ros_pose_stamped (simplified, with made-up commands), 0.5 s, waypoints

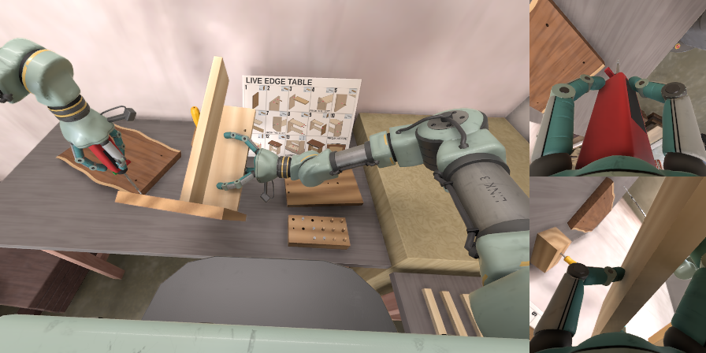R 502 127 1049, 17 97 -15, -26 19 95, 91, tips 0 4 131, 74 23 137, -66 44 143. L 456 406 1099, 0 0 -100, -50 -86 0, 39, tips 0 25 145, 22 -15 146, -28 -12 146. Base. Head 2 53. Camera 103 6 1523, 60 2 -80, 4 -100 0
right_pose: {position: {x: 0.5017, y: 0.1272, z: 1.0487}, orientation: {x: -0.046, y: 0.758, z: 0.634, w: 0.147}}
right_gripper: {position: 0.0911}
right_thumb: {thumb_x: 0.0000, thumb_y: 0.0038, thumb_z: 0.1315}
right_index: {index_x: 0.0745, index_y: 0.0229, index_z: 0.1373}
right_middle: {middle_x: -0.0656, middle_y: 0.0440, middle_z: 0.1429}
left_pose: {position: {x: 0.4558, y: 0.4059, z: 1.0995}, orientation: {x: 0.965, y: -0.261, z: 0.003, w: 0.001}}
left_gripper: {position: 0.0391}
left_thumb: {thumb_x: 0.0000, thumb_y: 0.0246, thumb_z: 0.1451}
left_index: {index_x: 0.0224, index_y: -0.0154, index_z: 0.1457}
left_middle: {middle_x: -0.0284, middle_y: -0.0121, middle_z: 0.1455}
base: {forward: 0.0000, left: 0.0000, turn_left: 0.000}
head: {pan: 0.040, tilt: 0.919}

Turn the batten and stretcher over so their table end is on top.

right_pose: {position: {x: 0.4634, y: 0.1425, z: 1.0540}, orientation: {x: 0.123, y: 0.749, z: 0.648, w: -0.058}}
right_gripper: {position: 0.0950}
right_thumb: {thumb_x: 0.0000, thumb_y: 0.0225, thumb_z: 0.1113}
right_index: {index_x: 0.0717, index_y: 0.0195, index_z: 0.1373}
right_middle: {middle_x: -0.0661, middle_y: 0.0210, middle_z: 0.1447}
left_pose: {position: {x: 0.4555, y: 0.4060, z: 1.1011}, orientation: {x: 0.965, y: -0.261, z: 0.003, w: 0.001}}
left_gripper: {position: 0.0245}
left_thumb: {thumb_x: -0.0010, thumb_y: -0.0074, thumb_z: 0.1251}
left_index: {index_x: -0.0167, index_y: 0.0074, index_z: 0.1157}
left_middle: {middle_x: 0.0175, middle_y: 0.0128, middle_z: 0.1105}
base: {forward: -0.0001, left: 0.0002, turn_left: 0.000}
